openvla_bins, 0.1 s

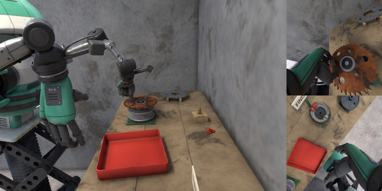R -153 59 499, 11 39 91, -1 92 -39, 96, tips 15 -12 123, 21 106 124, 4 106 125, -13 107 122, -28 104 102. L -59 30 977, 8 94 32, 20 30 -93, 2, tips 18 -34 105, 18 -58 108, 6 -45 63, -10 -43 56, -22 -42 51. Base. Camera 1249, -7 -95 -32

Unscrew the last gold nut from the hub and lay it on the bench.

128 128 128 128 128 128 255 128 128 128 128 128 128 128 128 128 128 128 128 128 128 128 128 128 128 129 144 133 9 128 128 128 127 127 128 128 128 128 128 128 128 128 128 128 128 128 128
